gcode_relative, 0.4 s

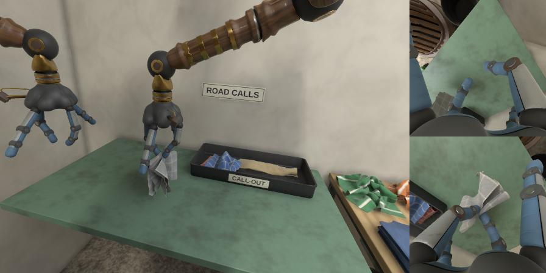R 530 85 172, 0 0 -100, 3 100 0, 2, tips 0 -5 178, 126 0 173, 0 17 178, -116 0 177. L 437 407 207, 0 0 -100, -4 100 0, 40, tips 0 30 179, 146 0 158, 0 -29 179, -146 0 157. Base. Camera -42 -196 485, 90 22 -36, 26 -96 6

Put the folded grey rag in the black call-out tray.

T1 G91 G1 X1.7 Y-1.6 Z13.6 A0.0 B0.0 C0.5 S0.0
T2 G91 G1 X0.0 Y0.0 Z0.0 A0.0 B0.0 C0.0 S39.7
